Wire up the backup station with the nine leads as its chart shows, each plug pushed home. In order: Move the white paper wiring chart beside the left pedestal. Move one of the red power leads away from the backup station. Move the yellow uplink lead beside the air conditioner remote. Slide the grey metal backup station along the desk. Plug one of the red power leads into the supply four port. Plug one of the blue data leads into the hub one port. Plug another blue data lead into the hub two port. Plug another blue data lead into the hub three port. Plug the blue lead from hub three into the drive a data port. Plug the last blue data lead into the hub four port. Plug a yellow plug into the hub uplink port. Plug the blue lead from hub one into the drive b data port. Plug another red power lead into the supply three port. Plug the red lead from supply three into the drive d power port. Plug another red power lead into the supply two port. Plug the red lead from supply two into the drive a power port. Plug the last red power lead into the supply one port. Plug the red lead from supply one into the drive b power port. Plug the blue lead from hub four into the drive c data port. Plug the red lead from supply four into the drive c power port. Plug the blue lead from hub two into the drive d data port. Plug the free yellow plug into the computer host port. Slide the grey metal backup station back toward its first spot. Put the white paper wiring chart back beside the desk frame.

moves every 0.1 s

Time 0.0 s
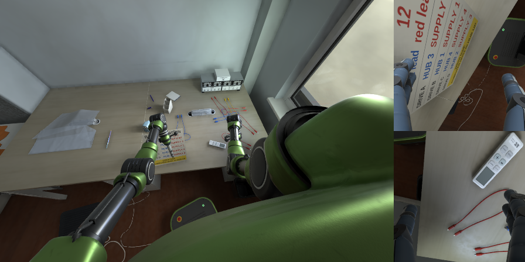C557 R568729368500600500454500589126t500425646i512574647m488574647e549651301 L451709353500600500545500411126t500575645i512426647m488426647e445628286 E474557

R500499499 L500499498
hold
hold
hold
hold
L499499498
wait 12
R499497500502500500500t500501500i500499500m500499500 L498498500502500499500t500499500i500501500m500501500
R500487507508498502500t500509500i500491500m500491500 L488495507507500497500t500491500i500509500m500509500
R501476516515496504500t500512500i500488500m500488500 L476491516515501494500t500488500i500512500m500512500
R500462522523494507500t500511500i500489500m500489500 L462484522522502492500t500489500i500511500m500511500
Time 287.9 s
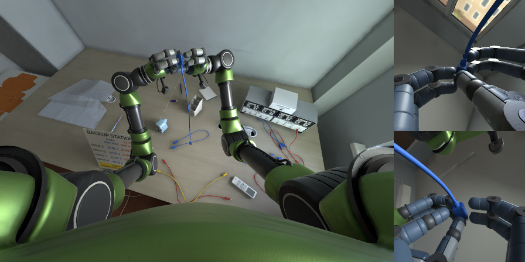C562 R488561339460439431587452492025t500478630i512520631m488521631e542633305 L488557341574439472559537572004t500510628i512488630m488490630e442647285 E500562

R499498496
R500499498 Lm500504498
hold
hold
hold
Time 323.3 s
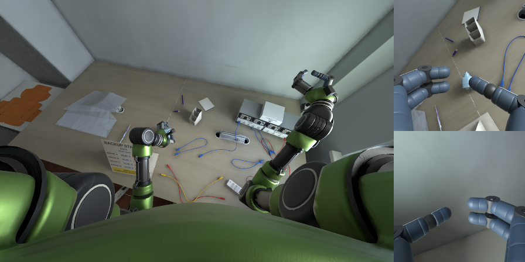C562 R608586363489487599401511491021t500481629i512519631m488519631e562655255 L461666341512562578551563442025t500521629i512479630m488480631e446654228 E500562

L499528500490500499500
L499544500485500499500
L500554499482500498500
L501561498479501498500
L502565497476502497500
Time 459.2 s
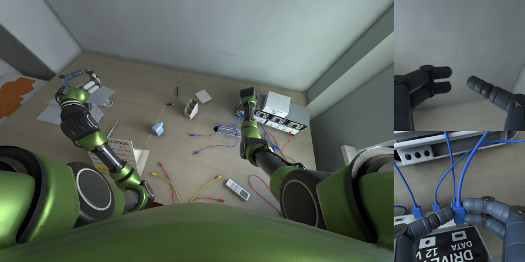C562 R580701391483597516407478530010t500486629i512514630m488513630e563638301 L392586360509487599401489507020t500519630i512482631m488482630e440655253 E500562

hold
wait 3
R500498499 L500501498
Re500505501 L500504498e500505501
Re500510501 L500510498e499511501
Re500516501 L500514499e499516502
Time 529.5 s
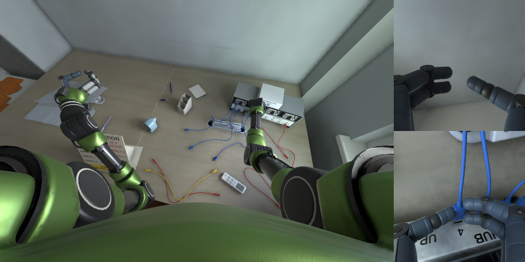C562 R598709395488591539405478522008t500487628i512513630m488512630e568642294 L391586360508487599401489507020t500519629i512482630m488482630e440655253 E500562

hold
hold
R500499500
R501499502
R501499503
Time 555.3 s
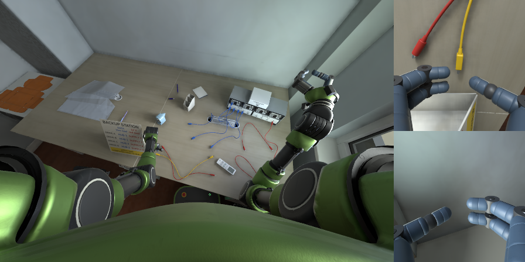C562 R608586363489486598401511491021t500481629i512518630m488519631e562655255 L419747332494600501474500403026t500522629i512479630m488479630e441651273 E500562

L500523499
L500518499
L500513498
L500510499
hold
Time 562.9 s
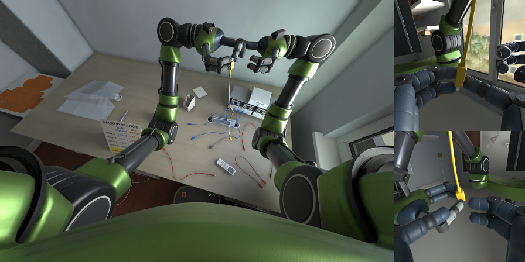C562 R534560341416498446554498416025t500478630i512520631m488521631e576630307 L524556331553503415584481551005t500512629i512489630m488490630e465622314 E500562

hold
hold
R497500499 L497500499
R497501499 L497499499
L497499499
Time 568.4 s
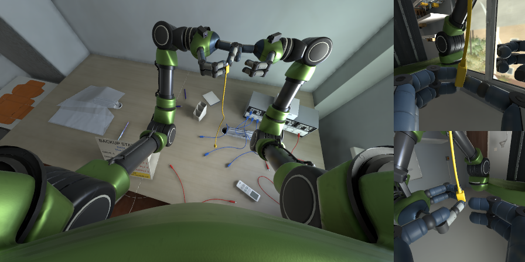C562 R530562337415498447553498416025t500478630i512520631m488521631e570632302 L520558328553503415584481551005t500512629i512489630m488491630e459625309 E500562

R498525498e505522501 L498525498e506518504
R498524498e505521502 L498523498m500504498e506517505
R498524498e505521502 L498523498e506517505
R498524499e505522502 L498524498e506518505
R499524499e505522502 L499525499e506518505
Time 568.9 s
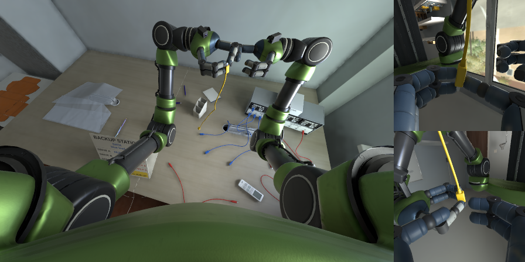C562 R530562337415498447553498416025t500478630i512520631m488521631e570632302 L520558328553503415584481551005t500512629i512489630m488491630e459625309 E500562

R499523499e505521503 L499523499e506518505
R498519498e506519505 L498519498e506515507
R498513498e505514505 L498513498e506510507
hold
hold
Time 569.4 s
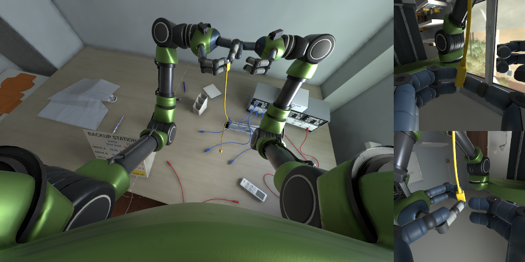C562 R530560337415498447553498416025t500478630i512520631m488521631e571631303 L520556328553503415584481551005t500512629i512489630m488491630e459624310 E500562

R498501498
hold
hold
hold
hold
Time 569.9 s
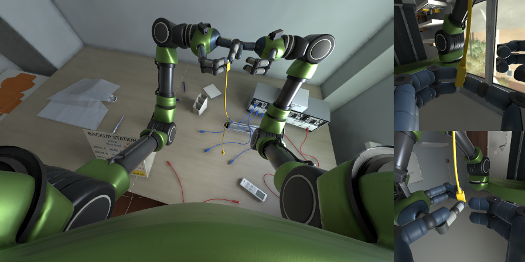C562 R530561337415498447553498416025t500478630i512520631m488521631e571631303 L520556328553503415584481551005t500512629i512489630m488491630e459624310 E500562

hold
hold
hold
hold
hold
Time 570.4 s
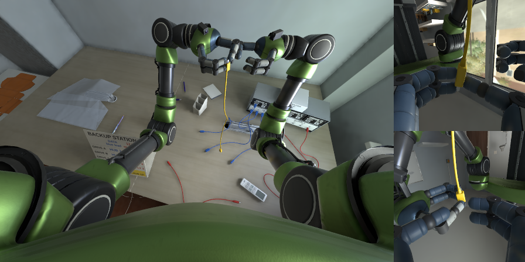C562 R530561337416498447553498416025t500478630i512520631m488521631e571631303 L520556328553503415584481551005t500512629i512489630m488491630e459624310 E500562

hold
hold
hold
hold
hold
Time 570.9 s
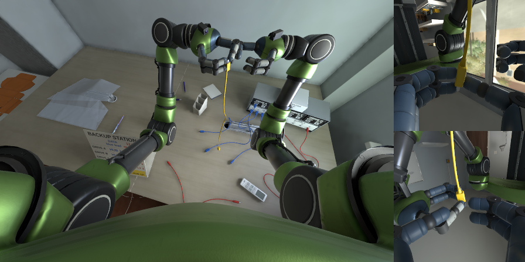C562 R530561337416498447553498416025t500478630i512520631m488521631e571631303 L520556328553503415584481551005t500512629i512489630m488491630e459624310 E500562

R489499492500499497500
R480497486499498493500
R475497483499498492500
R476498484499498493500
R480500487
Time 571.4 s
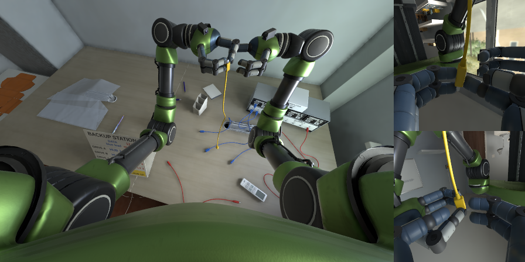C562 R524560333417504445555492417025t500478630i512520631m488521631e567630305 L520556328553503415584481551005t500512629i512489630m488491630e460624310 E500562

R484500489
R488501491500500499500
R490501493
R493500495
hold
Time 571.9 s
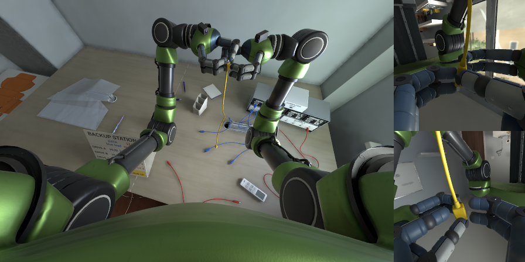C562 R519560329417506444555491417025t500478630i512520631m488521631e565631305 L520556328553503415584481551005t500512629i512489630m488491630e460624310 E500562

hold
hold
hold
hold
hold
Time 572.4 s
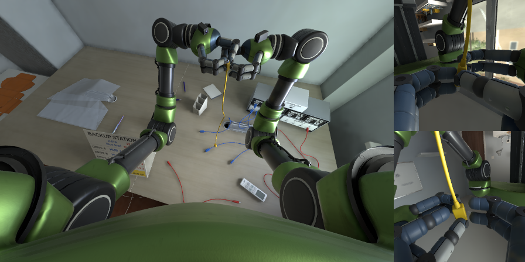C562 R519560329417506444555491417025t500478630i512520631m488521631e565631305 L520556328553503415584481551005t500512629i512489630m488491630e460624310 E500562

R498501499
hold
hold
R499501498
hold
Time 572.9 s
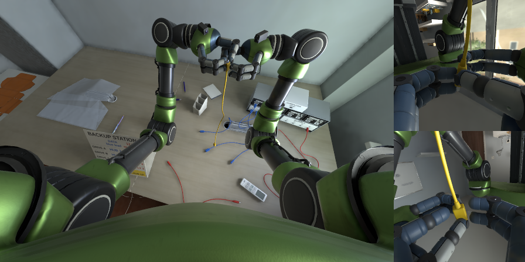C562 R519560329417506444555491417025t500478630i512520631m488521631e565631305 L520556328553503415584481551005t500512629i512489630m488491630e460624310 E500562

Lm500503499
hold
Rt500503500i500497500m500496500
Rt500505500i500495500m500495500
Rt500505500m500495500
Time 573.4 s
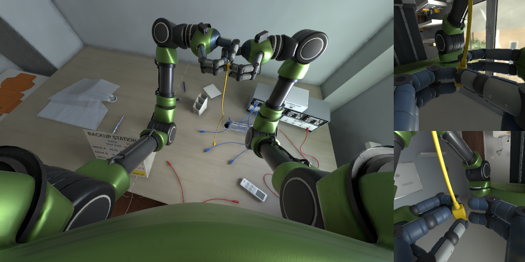C562 R519560329417506444555491417020t500481629i512518631m488518631e565631305 L520556328553503415584481551005t500512629i512489630m488490630e460624310 E500562

Rt500505500i500495500m500495500
Rt500501500i500495500m500494500
Rt500499500i500495500m500499499
Ri500495500m500500499
Ri500495500
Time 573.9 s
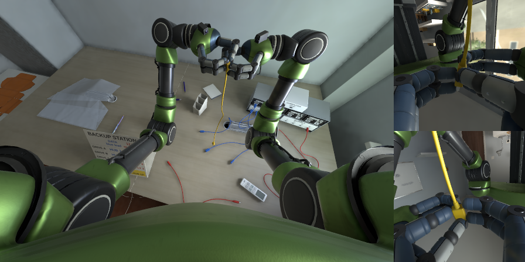C562 R519560329417506444555491417014t500482630i512512631m488516631e565631305 L520556328553503415584481551005t500512629i512489630m488490630e459624310 E500562

Rt500502499i500500499m500498499
Rt500505498i500499499m500496499
Rt500507497i500497498m500494498
Rt500507496i500496497m500494497
Ri500495497m500494497
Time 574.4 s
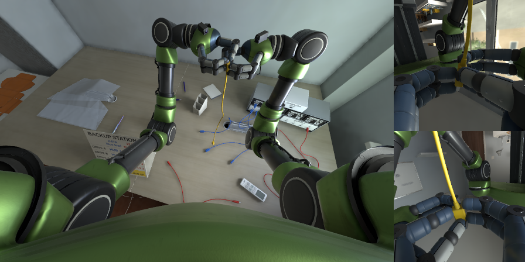C562 R519560329417506444555491417012t500484629i512511631m488515631e565631305 L520556328553503415584481551005t500512629i512489630m488490630e460624310 E500562

Rt500506497
hold
hold
hold
hold
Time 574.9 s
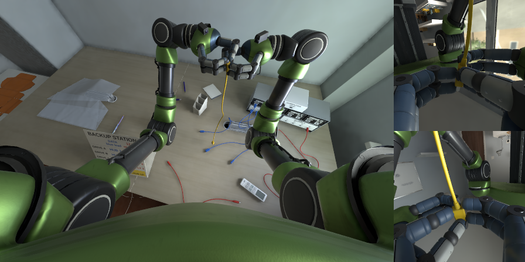C562 R519560329417506444555491417012t500484629i512511630m488515631e565631305 L520556328553503415584481551005t500512629i512490630m488490630e460624310 E500562

hold
hold
Rt500508496i500492496m500492496 Lt500498499i500503498m500502499
Rt500510495i500491496m500490496 Lt500499500i500501500m500501500
Ri500491495m500490495 Lt500501500i500499500m500499500
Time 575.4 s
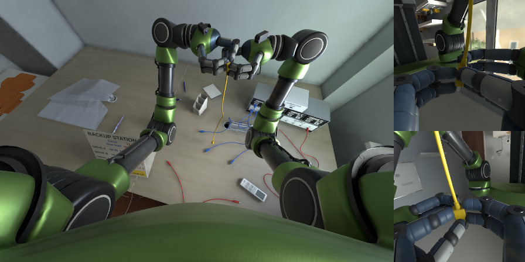C562 R519560329417506444555491417011t500485629i512511631m488515631e565631305 L520556328553503415584481551006t500513629i512489630m488490630e460624310 E500562

Rt500509495 Lt500503500i500497500m500497500
Ri500490494 Lt500504500i500496500m500496500
Lt500505500i500494500m500493500
Lt500504500
hold
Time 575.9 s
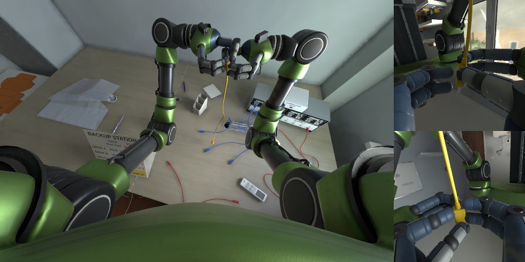C562 R519560329417506444555491417010t500486628i512511631m488514631e565631305 L520556328553503415584481551018t500519629i512483630m488483630e460624310 E500562

hold
hold
L496500502
L491500511
L486499520500499501500
L483499528500497502500
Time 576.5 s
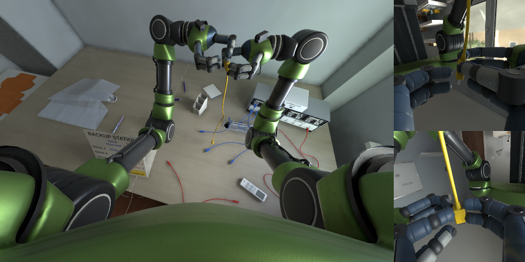C562 R519560329417506444555491417010t500486628i512511631m488514631e565631305 L517556333553504415584482552020t500519629i512482630m488482630e458622312 E500562

L485499532501492504500
Rt500508496 L491501532501484508500
R500497498 L499506530500476510500
R504490496502501500500 L506513527499469511500
R508482495504501500500 L510524523498464509500
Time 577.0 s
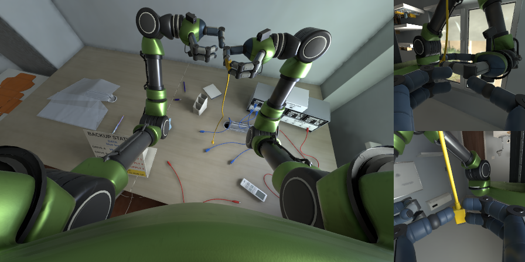C562 R520558329417506445555492417010t500486628i512511631m488514631e566630305 L517559348576512436565492576020t500519629i512482630m488482630e453620314 E500562

R512475495506502499500 L510535517497461505500
R515470494507502499500 L502545511496459500500
R517466494508502499500 L490551506496459495500
R520463492508502499500t500507497i500489493 L473550503497460493500
R524461491508503499500 L457544504498461492500
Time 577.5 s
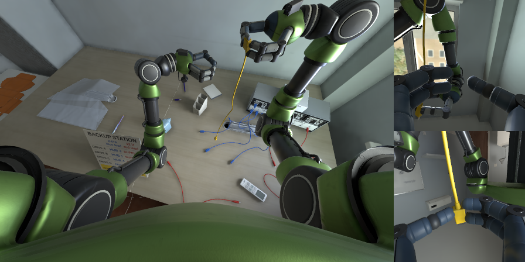C562 R528544327415514449552501415010t500485628i512511631m488514631e574619314 L514579354600507493507497600020t500519629i512482630m488482630e449642289 E500562

R528462490507505498500 L444535507500463492500
R533464489507508498500 L435527511501465493500
R538471488505510498500 L430520514501468495500
R543479487503512499500 L428514516501470496500
R546488485501513499500 L427509516502471497500
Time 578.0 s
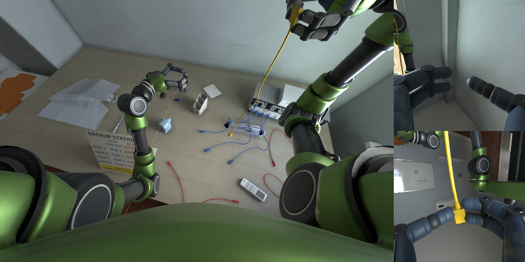C562 R546531324409520463539508408010t500485629i512511631m488514631e593605316 L485589361590498544456497590020t500519629i512482630m488482630e442654261 E500562

R548494484499514500500 L425506515502472497500
R548498484498514501500 L424503513503473498500
R547499484497514503500 L423502511503474498500
R545500485497513503500 L423501508503475499500
R542500485496513503500 L423500506503476499500
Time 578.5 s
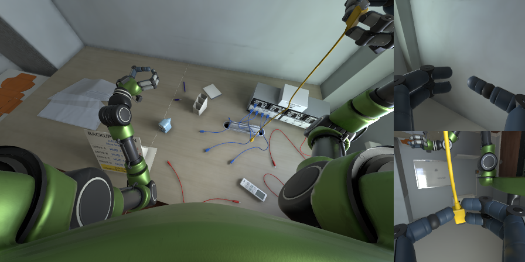C562 R568530318403516484517505402010t500485629i512511631m488514631e613605301 L451590367565494576424495565020t500519629i512482630m488482630e440655251 E500562

R538500486497513503500 L422499502503476500500
R533500488498512502500 L422498499503476500500
R528500489499511502500 L422496495503476500500
R525500490499509501500 L423496492503477501500
R522499491499509501500 L424496489503478501500
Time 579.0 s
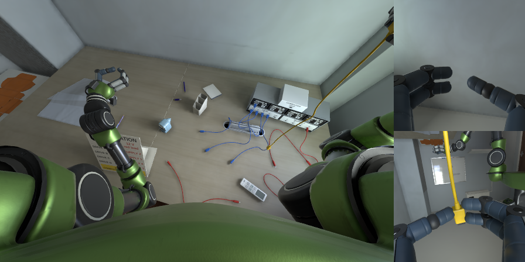C562 R582530314401513501499502400010t500485629i512511631m488514631e623606287 L417588366534490594406492533020t500519629i512482630m488482630e439655249 E500562

R521499492499508501500 L428495487503479501500
R516499493500506501500 L434495485503481501500
R509500495500503501500 L444496485503483501500
Rt500507498i500489492 L457497488502487501500
L475499493
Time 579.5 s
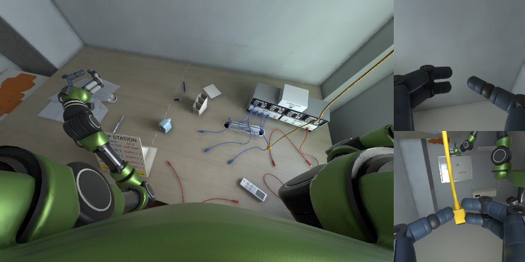C562 R588530313401511508493501400010t500485629i512511631m488514631e626606281 L393586360511487599401489509020t500519629i512482630m488482630e437655249 E500562

L488500497
hold
hold
hold
hold
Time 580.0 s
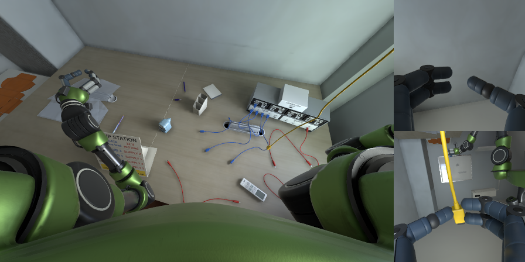C562 R588530313401511507493501400011t500484630i512511630m488513630e626606281 L391586360508487599401488507020t500519629i512482630m488482630e436655249 E500562

Rt500509496m500493496
R498499498
hold
hold
R500513498499501504500
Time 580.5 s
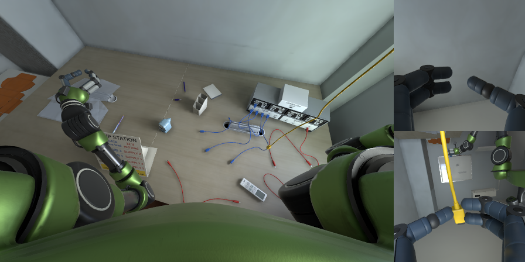C562 R588530313401511507493501400011t500484630i512511630m488513630e626606281 L391586360508487599401488507020t500519629i512482630m488482630e437655249 E500562

R500528498497500508500
R500545498494500513500
R500554498492500516500
R500561498490500520500
R500564499488500523500
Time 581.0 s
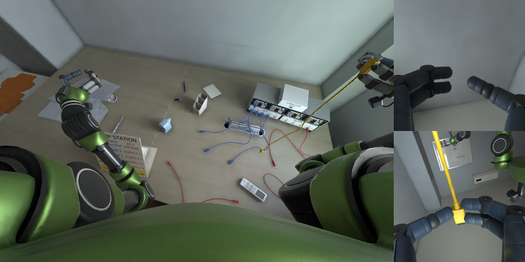C562 R589548313401491508493490401011t500484630i512511630m488513630e611629273 L391586360508487599401488507020t500519629i512482630m488482630e436655249 E500562

R501567501487499527500
R503568505485498529500
R508569511484497531500
R513569518483496530500
R517569524482498527500
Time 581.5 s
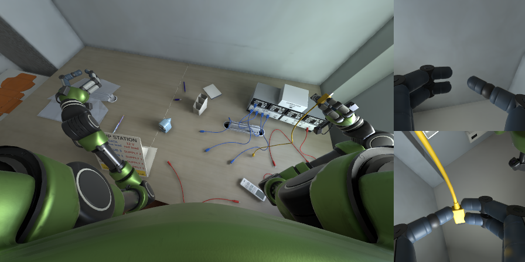C562 R593578317414450512507466406011t500484630i512511630m488513630e580651258 L391586360508487599401489507020t500519629i512482630m488482630e437655250 E500562

R518566527481502520500
R518560526480509509500
R517552524479515497500
R517546522477520486500
R517543522475522479500
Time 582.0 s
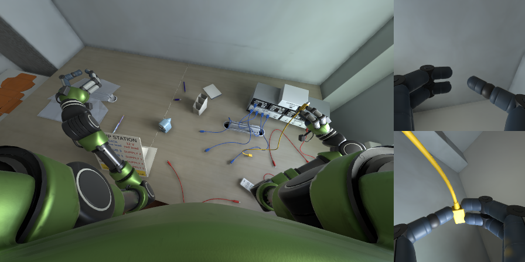C562 R602607332424453545494436423011t500484630i512511630m488513630e571653253 L391586360508487599401488507020t500519629i512482630m488482630e437655250 E500562

R519543523474522475500
R520543524474521473500
R522545526473519473500
R522547527472517473500
R523549528470516473500
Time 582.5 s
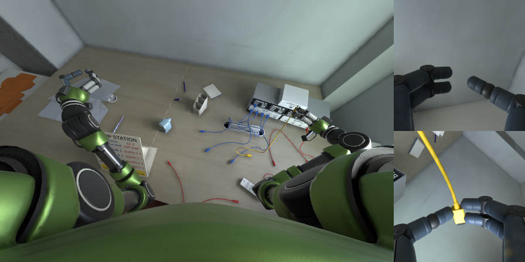C562 R611626343432503574450424458011t500484630i512511630m488513630e573653255 L391586360508487599401489507020t500519629i512482630m488482630e437655250 E500562

R524550530470514473500
R524551532469513473500
R524551533468511473500
R524551534467509474500
R523550534466508475500
